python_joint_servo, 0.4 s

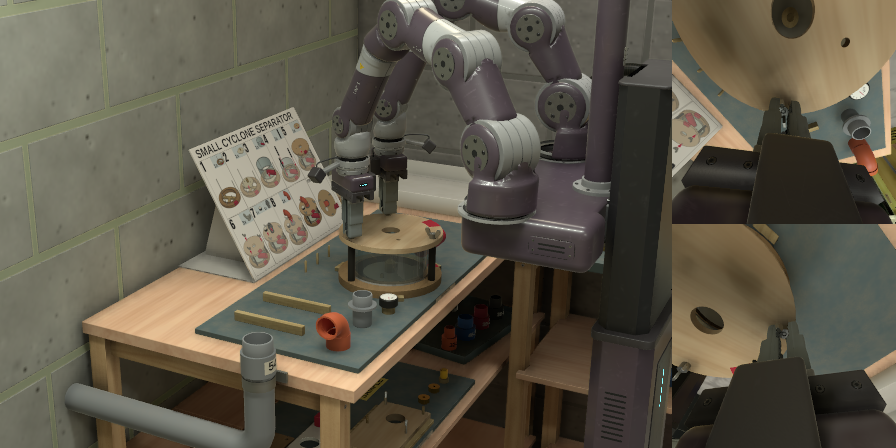R joints -3 26 35 95 -1 24 -43, 429 -169 139, 0 -1 -100, 73 -68 0, 12. L joints -27 35 28 86 1 31 -99, 431 -5 139, -1 0 -100, -81 59 0, 12. Torso joints 802. Base. Camera -494 1801 876, 44 -83 -34, -88 -47 0
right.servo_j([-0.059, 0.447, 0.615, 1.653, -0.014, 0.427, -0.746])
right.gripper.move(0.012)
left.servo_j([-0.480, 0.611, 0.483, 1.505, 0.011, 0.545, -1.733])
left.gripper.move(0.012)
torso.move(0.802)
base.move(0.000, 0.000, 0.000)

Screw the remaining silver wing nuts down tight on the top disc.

right.servo_j([-0.054, 0.444, 0.619, 1.652, -0.001, 0.421, -0.120])
right.gripper.move(0.048)
left.servo_j([-0.482, 0.605, 0.489, 1.508, -0.002, 0.537, -2.371])
left.gripper.move(0.048)
